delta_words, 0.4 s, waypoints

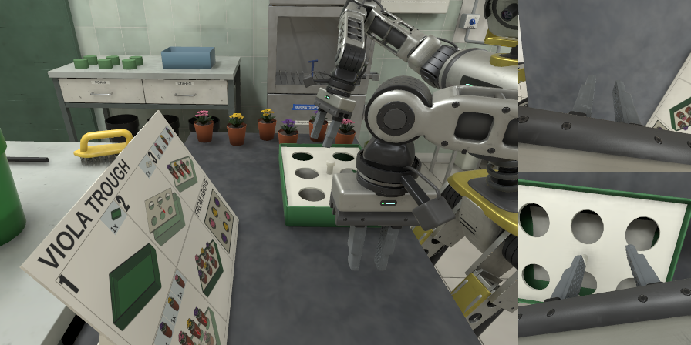R 167 338 821, -27 96 -10, -33 1 94, 58. L 149 315 340, 0 100 0, -100 0 0, 25. Base. Camera 466, 0 47 88, 100 -1 0

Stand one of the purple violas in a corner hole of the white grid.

R left 34 up 3 away 96 tipaway 2 cw 5 tipright 8 open 15 L right 0 B500500500
